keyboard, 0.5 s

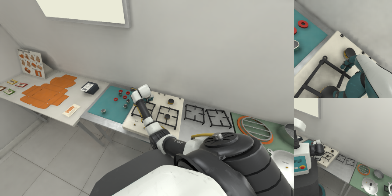R -10 658 517, -8 98 -18, 32 19 93, 61, tips 15 8 124, 24 85 125, 7 84 125, -10 41 58, -22 41 52. Base. Head -26 49. Camera 760, 0 75 66, 100 0 0

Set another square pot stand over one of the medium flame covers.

> d24 r27 thumb 0 3 0 index 0 -4 1 middle 0 -3 1 ring 0 1 4 little -1 1 4
